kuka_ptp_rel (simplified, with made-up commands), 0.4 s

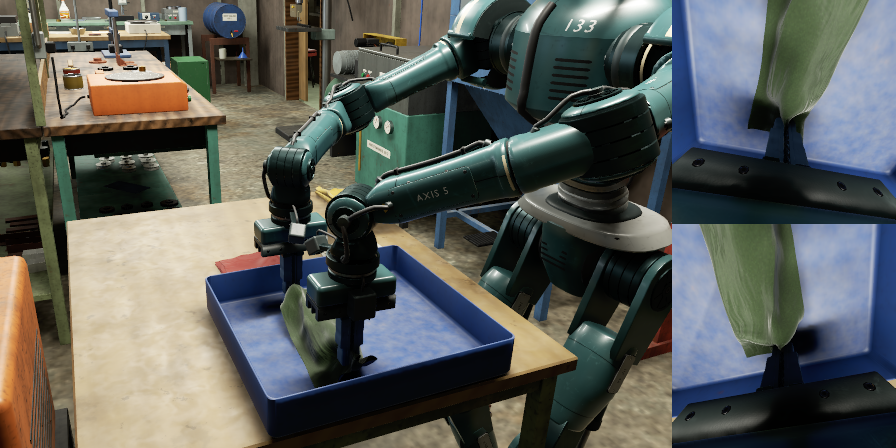R joints 64 15 -77 65 65 -85 -38, 540 -85 41, 0 -1 -100, 100 -6 0, 3. L joints 83 21 -111 68 92 -65 -46, 546 131 41, 2 0 -100, -100 8 -2, 4. Torso joints 438. Base. Camera 891 757 518, -43 -83 -37, -89 45 2

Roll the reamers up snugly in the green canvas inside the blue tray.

R: PTP_REL {A1 -0.84, A2 1.69, A3 -0.12, A4 4.44, A5 -0.47, A6 -0.66, A7 2.59}
R: GRIP(3.4)
L: PTP_REL {A1 0.37, A2 1.48, A3 -0.18, A4 3.56, A5 -0.62, A6 -0.27, A7 2.06}
L: GRIP(3.8)
